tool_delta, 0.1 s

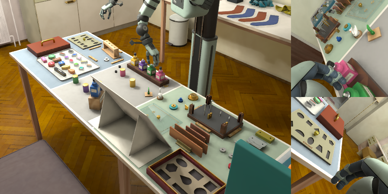R -302 826 2328, -9 100 -2, -93 -9 -34, 24, tips 12 21 105, 20 57 106, 5 58 106, -8 34 55. L 39 850 1619, 0 100 0, -68 0 74, 35, tips 13 -15 104, 20 -63 106, 5 -63 106, -8 -34 55. Base. Camera 942, 0 56 83, 100 0 0

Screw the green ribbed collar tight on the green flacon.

R500500500500500500501t500500500m500500500r500500500 L501501505499501500496t499497500i500504500m500504500r500500500 B500500500
